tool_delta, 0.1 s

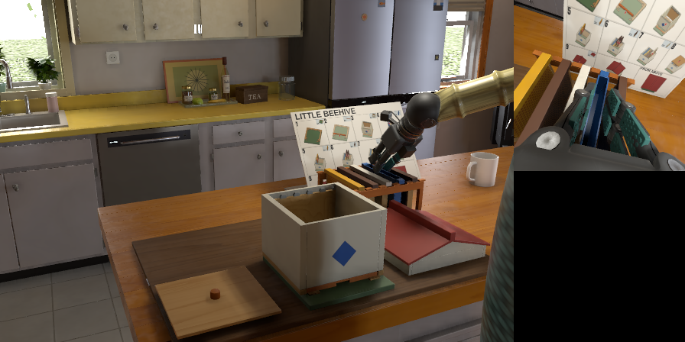R 340 404 1336, -26 74 62, 92 0 39, 24. Base. Camera 567, 0 30 95, 100 1 0

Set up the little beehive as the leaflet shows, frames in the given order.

R502500497500500500496 B500500500
